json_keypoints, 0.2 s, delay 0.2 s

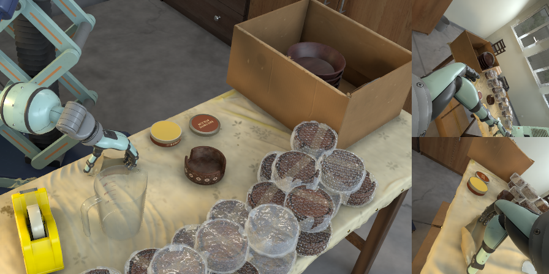R 401 -574 14, 0 0 -100, 88 47 0, 92, tips 9 -27 115, 20 80 125, 4 78 125, -12 82 122. L 441 46 364, 5 -99 -12, -92 -10 39, 96, tips 15 12 123, 21 -106 124, 4 -106 125, -13 -107 122. Camera 630 -1626 1061, 0 75 -66, 99 7 9
{"right": {"points": [400.3, -574.3, 134.4, 351.3, -600.4, 14.3, 449.7, -547.8, 14.6], "thumb": [9.4, -27.3, 115.4], "index": [20.2, 80.2, 125.1], "middle": [4.0, 78.3, 124.7], "ring": [-12.4, 81.9, 121.7]}, "left": {"points": [435.1, 164.9, 378.6, 388.0, 40.4, 386.2, 494.3, 51.5, 341.2], "thumb": [15.0, 11.9, 123.1], "index": [21.1, -105.6, 124.2], "middle": [4.0, -106.2, 125.3], "ring": [-12.6, -106.9, 121.5]}}

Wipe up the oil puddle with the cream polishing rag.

{"right": {"points": [411.5, -565.0, 131.6, 362.4, -594.8, 11.8, 459.3, -534.6, 11.4], "thumb": [9.3, -27.6, 115.2], "index": [20.4, 81.4, 125.2], "middle": [4.1, 82.2, 124.9], "ring": [-12.4, 82.1, 121.8]}, "left": {"points": [435.5, 164.7, 378.5, 388.4, 40.2, 386.0, 494.7, 51.3, 341.1]}}
